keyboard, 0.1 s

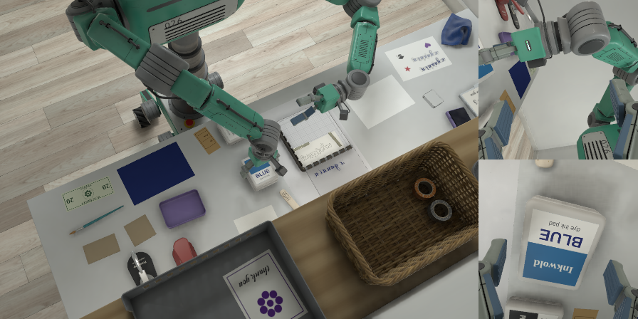R 121 1311 544, 0 100 0, -88 0 -48, 102. L 218 1161 658, -88 0 -47, 0 -100 0, 102. Base. Camera 1368, 4 92 40, 100 -4 0

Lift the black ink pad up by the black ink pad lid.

R> a2 r9 w5 q5
